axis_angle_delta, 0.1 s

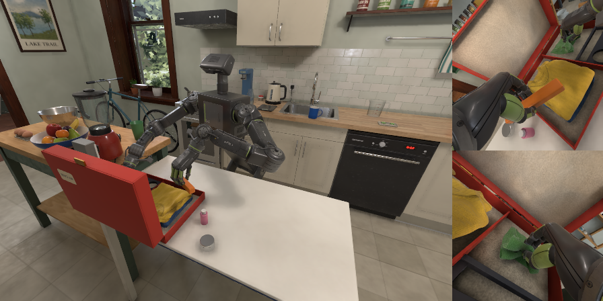R 653 -44 839, 24 11 -96, 88 39 27, 0, tips 16 44 122, 22 56 126, 3 56 125, -12 50 121, -28 51 110. L 477 221 972, 1 -1 -100, -99 17 -1, 21, tips 16 -28 125, 21 -64 126, 5 -65 126, -12 -64 121, -27 -61 109. Base. Camera 857 850 1469, -64 -62 -45, -70 71 1

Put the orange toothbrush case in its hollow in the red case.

right position: 0.0 0.1 -0.6; rotation: -0.37 0.93 0.00 4.0; thumb: 0.5 3.5 -2.3; index: -0.3 -2.5 -1.2; middle: 0.2 -1.3 -0.7; ring: -0.1 0.1 0.1; little: 0.0 0.0 0.0
left position: 0.0 0.0 0.0; gripper: 0.6; thumb: 0.1 -1.7 -0.5; index: -0.1 1.1 -0.4; middle: 0.0 0.3 -0.1; ring: 0.0 0.1 0.0; little: 0.0 0.0 0.0
base: 0.0 0.0 0.0
